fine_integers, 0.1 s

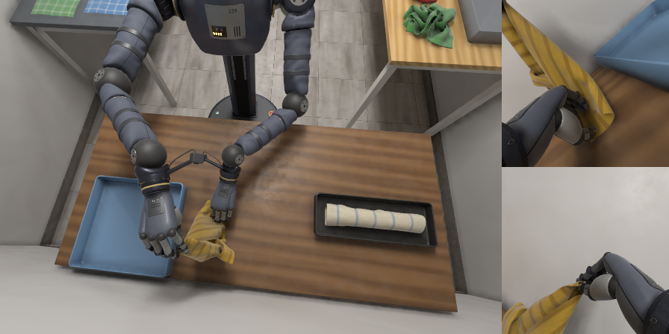R 825 -50 319, 63 19 -75, 72 21 66, 0, tips 14 40 125, 25 50 126, 4 51 126, -12 47 122, -28 49 110. L 696 -19 23, 33 -8 -94, -91 22 -34, 35, tips 15 -22 124, 21 -72 125, 4 -72 125, -12 -73 122, -27 -75 109. Base. Camera 815 125 877, -32 -4 -95, -4 100 -3
82508,-4959,31855,15640,20803,7904,0,1435,4007,12519,2509,5028,12576,385,5061,12558,-1220,4695,12159,-2790,4933,10953,69646,-1854,2294,-17897,22833,-4002,3516,1496,-2211,12377,2099,-7209,12535,432,-7244,12494,-1233,-7306,12166,-2727,-7507,10940,0,0,0

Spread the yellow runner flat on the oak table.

82674,-5044,31914,15636,20789,7904,0,1794,6559,11435,1967,3620,11924,452,4354,12210,-1217,4742,12149,-2782,4930,10954,69684,-1756,1959,-17917,22819,-3978,3754,1493,-1946,12412,2096,-7225,12537,430,-7238,12498,-1236,-7298,12168,-2737,-7572,10941,8,0,5
